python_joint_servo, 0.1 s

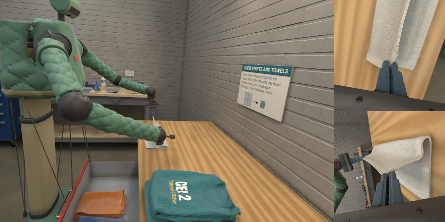R joints 45 57 -78 94 147 -38 158, 704 -214 896, 13 92 -37, 13 -39 -91, 2. L joints 44 49 -65 109 59 -75 -36, 697 206 916, 13 -17 -98, -99 0 -13, 3. Torso joints 873. Base. Camera 542 -1461 1387, 16 96 -24, 99 -14 7
right.servo_j([0.780, 0.988, -1.358, 1.646, 2.563, -0.658, 2.760])
right.gripper.move(0.002)
left.servo_j([0.772, 0.856, -1.142, 1.909, 1.023, -1.318, -0.631])
left.gripper.move(0.003)
torso.move(0.873)
base.move(0.000, 0.000, 0.000)

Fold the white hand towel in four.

right.servo_j([0.756, 1.001, -1.370, 1.674, 2.529, -0.604, 2.742])
right.gripper.move(0.000)
left.servo_j([0.716, 0.886, -1.153, 1.966, 0.898, -1.236, -0.585])
left.gripper.move(0.002)
